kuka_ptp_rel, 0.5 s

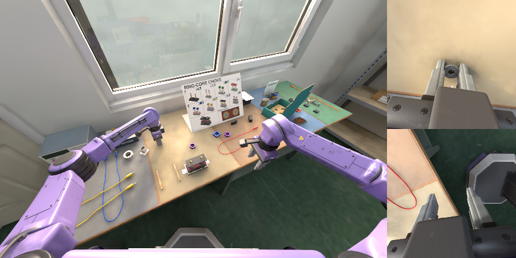R joints 73 72 108 125 48 116 -87, 413 -268 884, 0 0 -100, -98 -18 0, 51. L joints 70 32 103 68 -74 -103 1, 608 210 767, 0 0 -100, -91 -41 0, 24. Torso joints 678. Base. Head 0 47. Camera 130 0 1393, 68 0 -73, 0 -100 0

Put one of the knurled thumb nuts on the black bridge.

R: PTP_REL {A1 -0.12, A2 0.06, A3 -0.02, A4 0.02, A5 0.00, A6 -0.18, A7 0.06}
L: PTP_REL {A1 5.07, A2 2.05, A3 1.41, A4 6.82, A5 7.43, A6 -9.35, A7 12.55}
L: GRIP(0.0)
SET_torso({t1 0.8})
